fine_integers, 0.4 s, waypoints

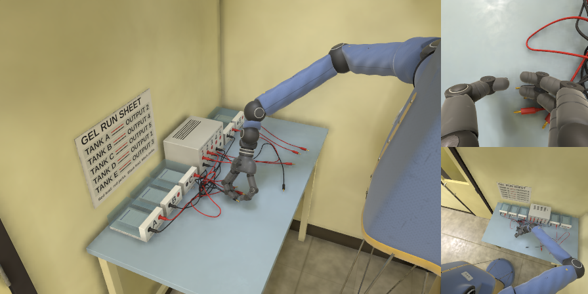R 650 -133 28, -8 53 -84, 98 -10 -15, 18, tips 0 -21 159, 15 19 160, -15 20 161. Base. Camera 136 843 1016, 43 -71 -55, -86 -51 -2
65031,-13278,2802,-19874,-17275,-4134,1773,0,-2098,15892,1517,1874,16035,-1517,1976,16127,0,0,0

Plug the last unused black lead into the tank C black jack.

65347,-13371,2220,-19867,-17272,-4124,1751,0,-2129,15824,1517,1887,16040,-1517,1984,16022,-2,-8,-6
